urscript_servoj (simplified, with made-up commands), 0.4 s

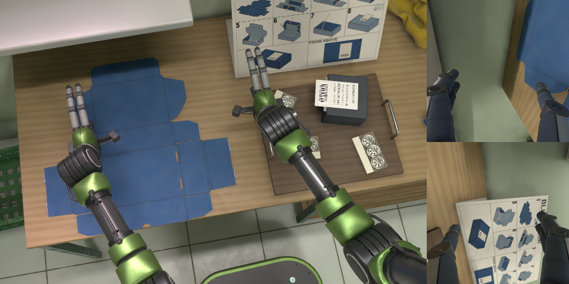R joints -19 11 77 -12 -58 23, 697 -75 142, 95 0 -31, 31 0 95, 126, tips 0 -75 146, 12 74 147, -12 74 147. L joints 20 12 76 13 -58 -24, 699 376 142, 95 0 -31, -31 0 -95, 126, tips 0 75 145, 12 -74 147, -12 -74 147. Torso joints 730. Base. Camera 206 139 1354, 26 -6 -96, -22 -98 0
right: servoj([-0.3331, 0.1886, 1.3416, -0.2112, -1.0045, 0.3993])
right: rq_move(0)
right: set_thumb([0.000, -0.075, 0.146])
right: set_index([0.012, 0.074, 0.147])
right: set_middle([-0.012, 0.074, 0.147])
left: servoj([0.3493, 0.2033, 1.3243, 0.2193, -1.0065, -0.4149])
left: rq_move(0)
left: set_thumb([0.000, 0.075, 0.145])
left: set_index([0.012, -0.074, 0.147])
left: set_middle([-0.012, -0.074, 0.147])
set_torso([0.730])
set_base([0.000, 0.000, 0.0000])

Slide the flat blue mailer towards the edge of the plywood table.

right: servoj([-0.3316, 0.1943, 1.3332, -0.2129, -1.0038, 0.3994])
left: servoj([0.3465, 0.2075, 1.3177, 0.2191, -1.0053, -0.4134])
set_base([-0.048, 0.097, -0.0303])
